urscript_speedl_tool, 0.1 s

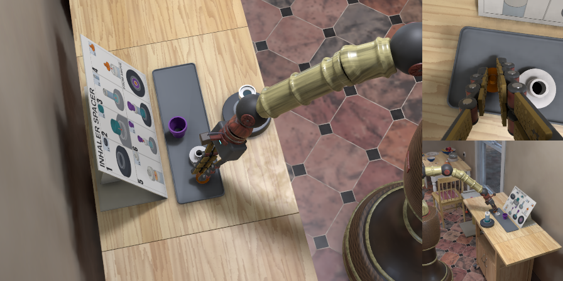R -71 1672 757, -47 86 -19, -38 0 93, 12. Camera 2612, -3 89 45, 100 3 0

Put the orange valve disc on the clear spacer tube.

speedl(in_tool([0.021, 0.027, -0.121, 0.00, 0.00, 0.00]), a=5)
rq_move(238)
